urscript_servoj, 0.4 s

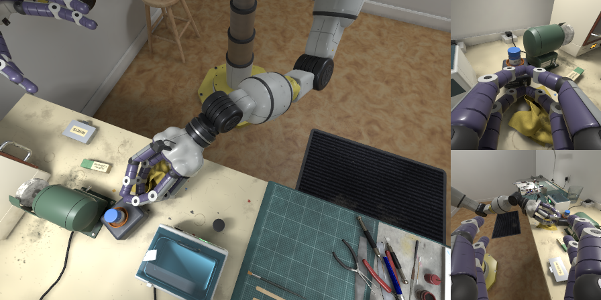R joints 36 37 0 99 -75 90 -130, 715 -324 275, 18 93 -33, 97 -22 -8, 202, tips 29 -117 235, 29 116 235, -29 116 235, -29 -116 235. L joints 38 3 -33 85 -156 47 -90, 978 -63 55, 75 -54 -38, -59 -81 0, 0, tips 29 10 236, 29 -10 236, -29 -7 233, -29 8 233. Torso joints 504. Camera 1024 222 682, -36 -12 -92, -29 96 -1
servoj([0.6218, 0.6460, -0.0073, 1.7341, -1.3088, 1.5649, -2.2603]) # right
rq_move(0) # right
set_thumb([0.029, -0.117, 0.235]) # right
set_index([0.029, 0.116, 0.235]) # right
set_middle([-0.029, 0.116, 0.235]) # right
set_ring([-0.029, -0.116, 0.235]) # right
servoj([0.6630, 0.0601, -0.5719, 1.4803, -2.7214, 0.8124, -1.5745]) # left
rq_move(255) # left
set_thumb([0.029, 0.010, 0.236]) # left
set_index([0.029, -0.010, 0.236]) # left
set_middle([-0.029, -0.007, 0.233]) # left
set_ring([-0.029, 0.008, 0.233]) # left
set_torso([0.504])

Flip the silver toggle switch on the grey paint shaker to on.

servoj([0.6604, 0.0634, -0.5714, 1.4912, -2.7209, 0.8169, -1.5723]) # left
set_thumb([0.029, 0.006, 0.233]) # left
set_index([0.029, -0.002, 0.233]) # left
set_middle([-0.029, -0.009, 0.233]) # left
set_ring([-0.029, 0.009, 0.233]) # left
